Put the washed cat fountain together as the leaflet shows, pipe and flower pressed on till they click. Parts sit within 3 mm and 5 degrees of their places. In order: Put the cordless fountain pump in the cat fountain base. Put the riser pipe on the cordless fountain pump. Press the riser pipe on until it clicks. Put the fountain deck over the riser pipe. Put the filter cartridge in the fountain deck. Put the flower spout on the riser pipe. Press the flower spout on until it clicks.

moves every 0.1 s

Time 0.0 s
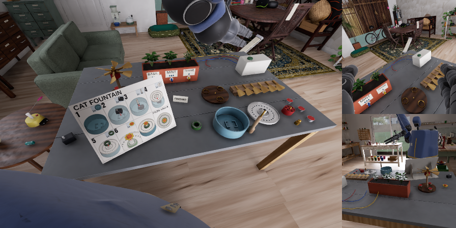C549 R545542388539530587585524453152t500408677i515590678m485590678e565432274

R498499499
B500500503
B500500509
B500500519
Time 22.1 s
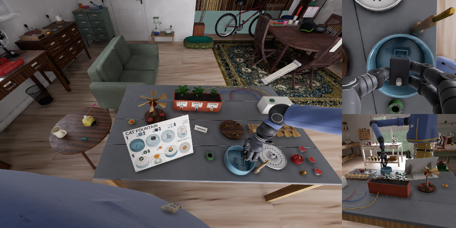C549 R615702345499600499483498402030t500473676i515526678m485526678e670555275

R497508498501500499500
R496516497502501499500
R496522497
R497525497501500500500
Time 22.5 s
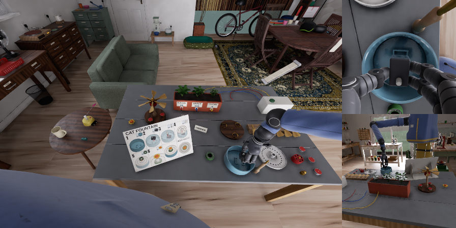C549 R614709344500600500482500402030t500473676i515526678m485526678e670560275

R498523499
R498519498501500500500
R498513499
R498506499e498503503
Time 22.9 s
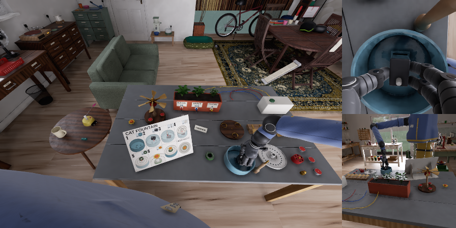C549 R614718343500600501482501402030t500473676i515526678m485526678e669566276

Re499500502
R499498500
hold
hold
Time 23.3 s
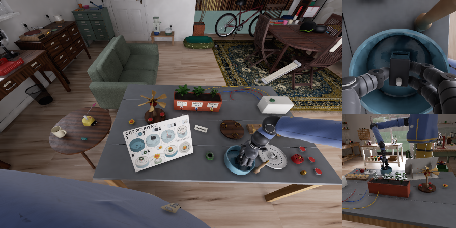C549 R614718343500600501482501402030t500473676i515526678m485526678e669566276

hold
hold
R499498499t500513496m500488497
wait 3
R499502500499500500500
R498505500
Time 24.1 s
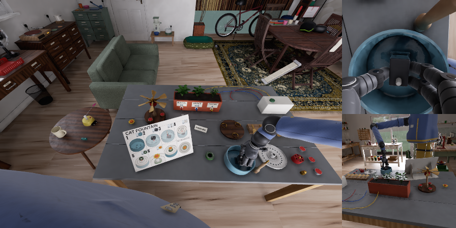C549 R614718343500600501482501402030t500473676i515526678m485526678e669566277

R498506500
R499505500500500499500
R499505500
R499505500
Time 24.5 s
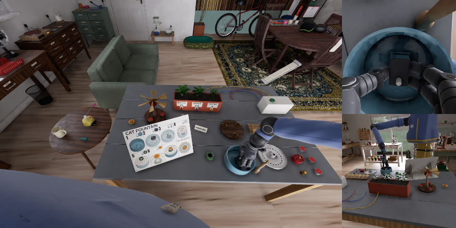C549 R614722343500600500482500402030t500473676i515526678m485526678e668568278

R499505500
R499505499
hold
hold
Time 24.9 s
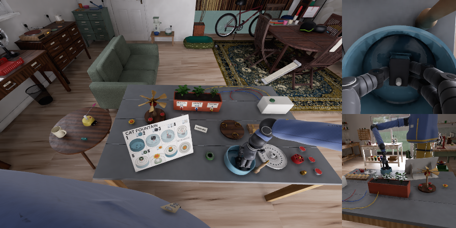C549 R614724343500600500482500402030t500473676i515526678m485526678e668570278

hold
R499499500t500510497i500491498m500491498
Rt500504499i500497499m500497499
Rt500499500i500501500m500501500
Rt500498500i500502500m500502500
Rt500497500i500503500m500503500
Rt500496500i500503500m500504500
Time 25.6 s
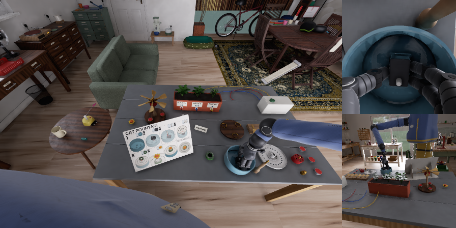C549 R614724343500600500482500402036t500470676i515529678m485529678e667570278

Rm500503500
Ri500502500
Rt500499500
R499493499t500499500
R499485499
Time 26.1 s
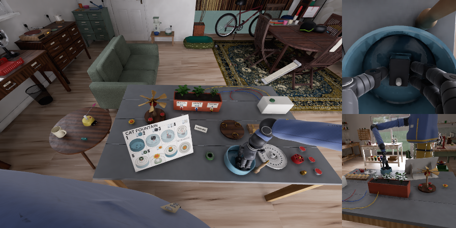C549 R614723343500600500482500402042t500467677i515532678m485532678e668569278

R499475500
R498466500
R497458501500501500500e504473497
R495454504500503501500
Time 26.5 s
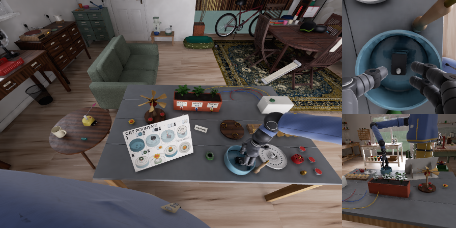C549 R614710343500600501481501402042t500467677i515532678m485532678e670560276

R490460509500508502500
R484469515501513504500
R480479519502516505500
R479484521502518505500i500499500m500499500
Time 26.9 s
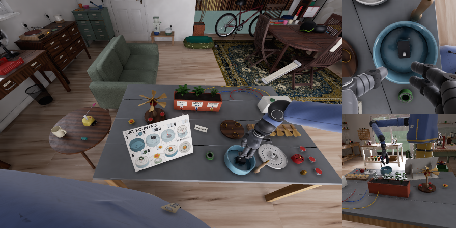C549 R609696348497600502468501405042t500467677i515532678m485532678e671554275

R478488521502518505500t500501500
R478490521502518506500e498506503
R478491521502518507500
R478492521501518507500m500499500
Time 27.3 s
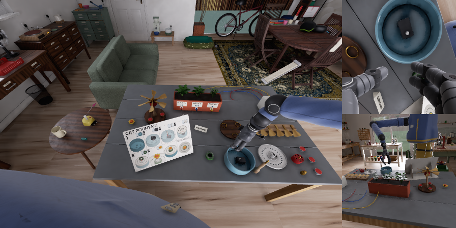C549 R600692357490599507444500417041t500467677i515531678m485531678e669557277

R478494520500518507500
R478494521500518507500
R478495521500517507500
R479496521499517507500e495512506
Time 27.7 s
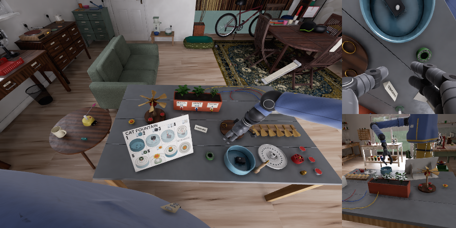C549 R590690368481598511422492438040t500467677i515531678m485530678e667563280

R479496521499517507500t500501500i500499500e494513507
R478497520498517508500e493515508
R478497520497517508500
R479497521497517508500m500499500
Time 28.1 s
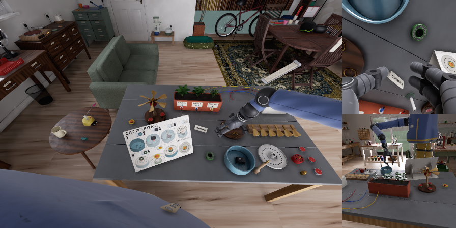C549 R582689377473595513411480460039t500468676i515530678m485530678e664568284

R478498521497517508500t500501500
R478497521497517508500
R479498520496517508500
R479498520495516508500e490514509
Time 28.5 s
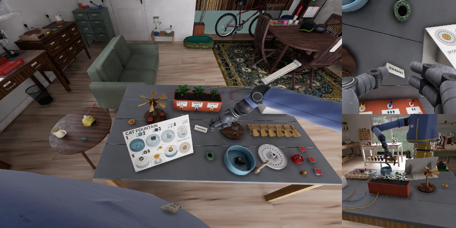C549 R573688386466593515407468485038t500469676i515530678m485529678e660576287

R478499520495516509500i500499500
R479499521494516509500
R479500520494516508500
R478500521494515508500m500499500
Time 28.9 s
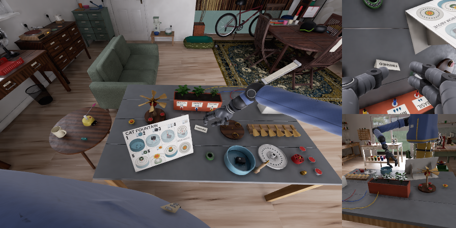C549 R564688395458589515411456510037t500469676i515529678m485529678e655582292

R479500521493515509500t500501500i500499500
R479500520492515509500
R479500520492515508500e483514513
R478501520492515508500
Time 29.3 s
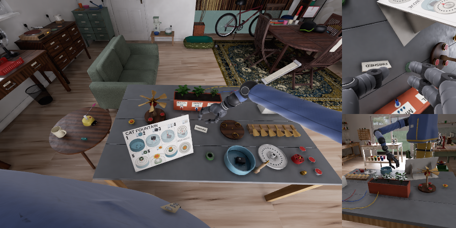C549 R555689404450585515422448535036t500470676i515529678m485529678e648589297

R479501521491514508500
R479502520490514509500
R479503520490514508500
R479503520490514508500
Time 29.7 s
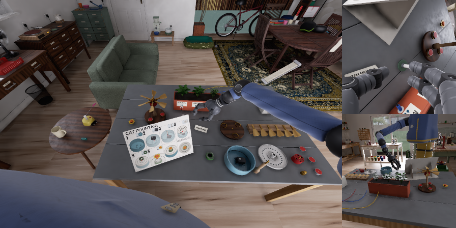C549 R547690413442580514439446558036t500470676i515528678m485528678e639596303

R479503520490513508500t500503499i500498499m500497499
R480504520489513508500t500499500i500500501m500499500
R479506520489513507500t500503500i500498500m500498500
R479507520489512507500t500499500i500501500m500501500
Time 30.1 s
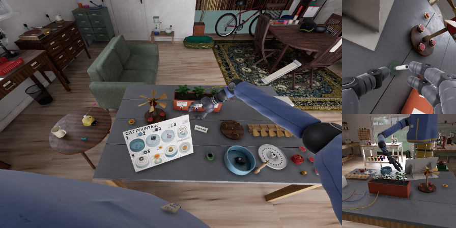C549 R540692420436576512456450575034t500471676i515528678m485527678e628603309

R481509518489511507500t500503499i500498499m500498499
R483511515490510506500t500499500i500499500m500501500
R488512510493507504500i500500501m500500501
R493511506496504502500t500499501m500501501
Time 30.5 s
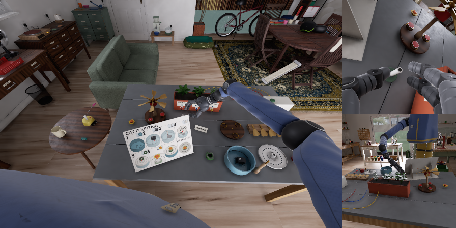C549 R532697428430571510473461588033t500472676i515527678m485527678e616607315

R497506502
hold
R499499499
hold
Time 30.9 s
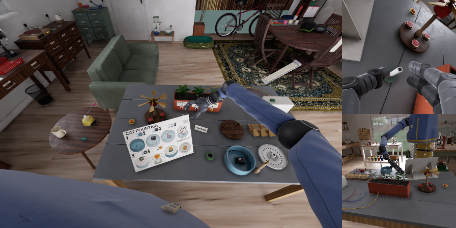C549 R532699429430571510475462589033t500471677i515528679m485527678e614608316

hold
hold
R497502500t500501500i500499500m500499500
R494506502
R490513504t500503499i500496499m500497499
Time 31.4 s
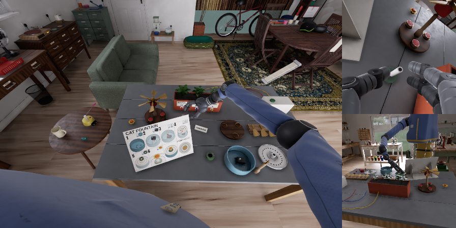C549 R531700429430571511475462589032t500472677i515527679m485527678e612608316

R487517505t500503500m500497500
R487518504t500502499m500498499
R489515504t500502500i500497500m500497500e480501509
R490513503i500499500m500499500e481501507
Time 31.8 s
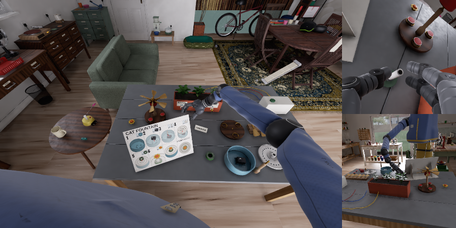C549 R527707431430571510474462589027t500475676i515524678m485524678e605610319

R490511501t500504499i500497499m500497499e482503507
R491509500t500499500i500499500m500500501e484503505
R494507500t500502500i500498500m500498500
R495504500t500501501
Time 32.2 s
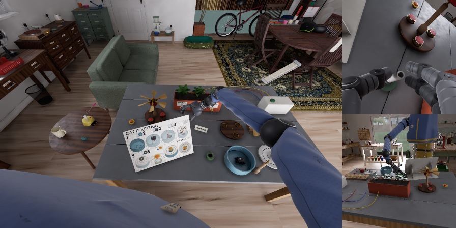C549 R524712432430571510475462589023t500476676i515522678m485523678e600612321

R495503499t500501500
Rt500504499i500497499m500496499
R498500499t500501500i500500501m500499500
Rt500503500i500498500m500498500
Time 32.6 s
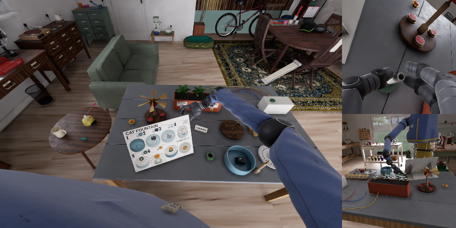C549 R522714432430571510475462589018t500479676i515520677m485520677e599612321

Rt500503501i500497501m500497501
Ri500495500
Rt500504500i500495500m500496500
Rt500502500i500499500m500498500
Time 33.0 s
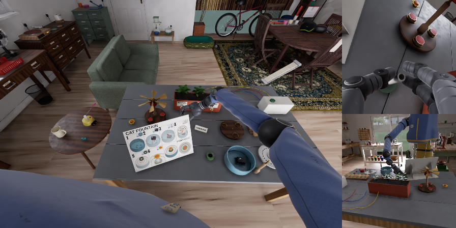C549 R522714432430571510475462589010t500483676i515515678m485516678e599612321

Rt500503499i500498499m500497499
Rt500505498i500496498m500495498
Rt500507497i500495498m500494498
R499498499
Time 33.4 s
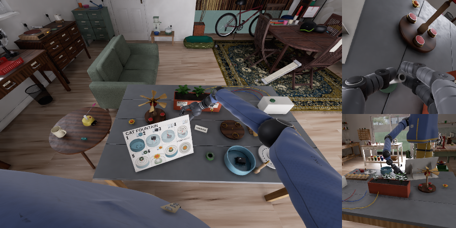C549 R522714432430571510475462589006t500485676i515512676m485516678e599612321

R499495499t500505498m500494498
R499491499m500493498
R498488499i500499500
R498485499
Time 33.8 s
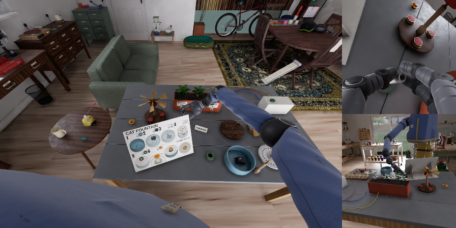C549 R522710432430571511475462589005t500486675i515510676m485516678e601611321

R498482499
R499481499
R499484499
R499488499
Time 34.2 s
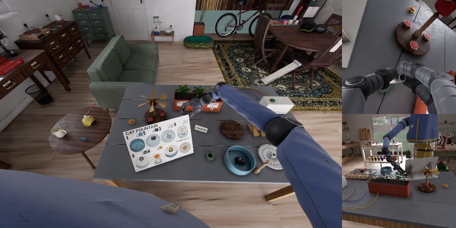C549 R522703432430571511475462589004t500486675i515510676m485516678e604609320

R498493499
hold
hold
hold
R500493499
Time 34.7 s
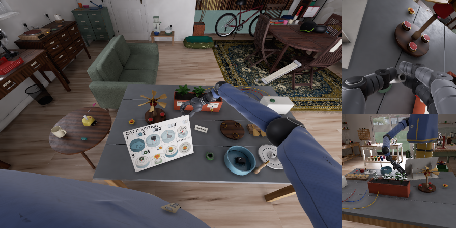C549 R522702432430571511475462589004t500486675i515510676m485516678e605609320

R502486497500501500500
R509479491500504499500
R519475484499508498500
R529474476499512498500e552506465
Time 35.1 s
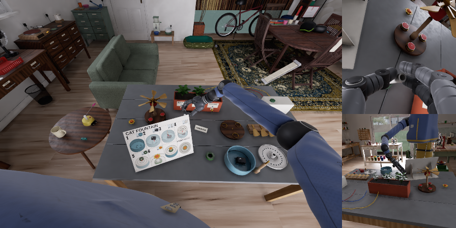C549 R526696430432572513478462590004t500486675i515510676m485516678e616609313

R536478471499515498500e555509457
R539484467498516498500t500504499m500492497e551512453
R538487466498516499500e545513452
R537490466499517499500e542512450
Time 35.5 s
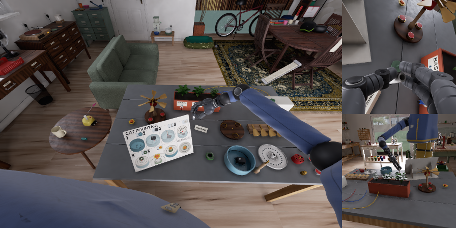C549 R543687417440575528500465594005t500485676i515510676m485515678e639614294

R537492465499517499500e538511449
R537494465499517499500e535509449
R537496464499517499500
R537496463499518499500
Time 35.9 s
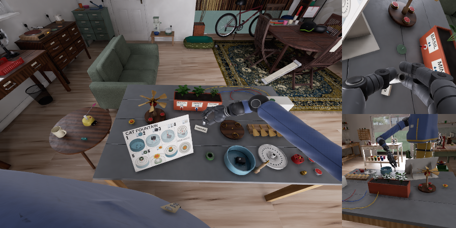C549 R560684402451576542523465591005t500485676i515510676m485515678e654618271

R536497462500518499500
R535498462500518499500e524504447
R534498462500518500500e522501447
R533499461501518500500e520501446
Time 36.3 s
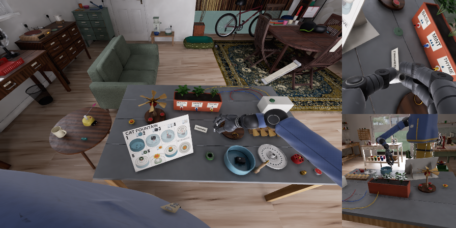C549 R576684386465577553547465581005t500485676i515510676m485515678e665620249

R533500461501518500500
R532502460501518500500
R531502460502518500500
R530504460502518500500e510499445
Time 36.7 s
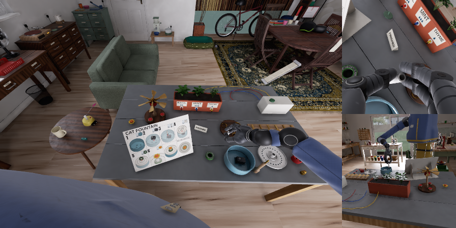C549 R591684370480576562567464565005t500485676i515509676m485515678e671621226

R529504460503518500500e508496446
R528506460503518500500
R527510460503518501500
R524513464503516501500
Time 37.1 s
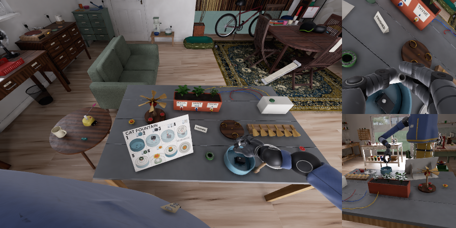C549 R604688353497573568582463544005t500485676i515509676m485515678e673620204

R519516469503513500500
R511515480502509500500
R505513491e498501485
R501507498501501499500e500499494
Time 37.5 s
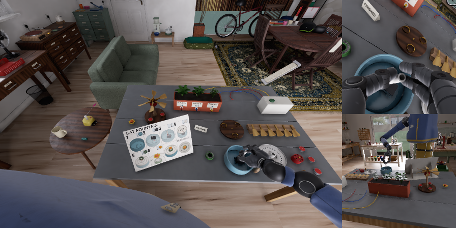C549 R611694345506571570587463531005t500485676i515509676m485515678e671621192

hold
hold
hold
R498502501500501499500
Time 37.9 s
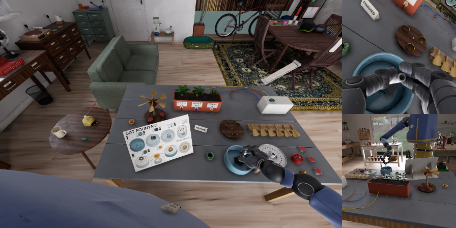C549 R611695344506571570587461531005t500485676i515509676m485515678e672621191

R499505502499500498500
R499508503498500497500
R499509502
R498509500
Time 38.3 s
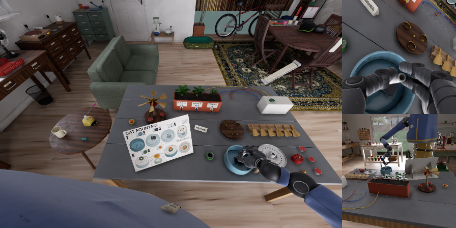C549 R611698345509572569586460531005t500485676i515509676m485515678e670624193

R499508499
R499508499
R499507500
R498505500
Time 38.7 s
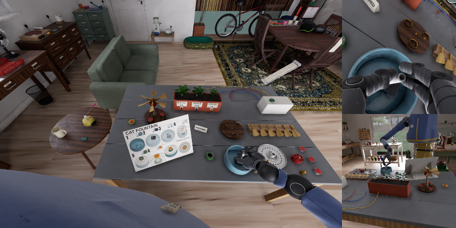C549 R611702345509572569586460531005t500485676i515509676m485515678e669625193

R498504500
R498502500
hold
hold
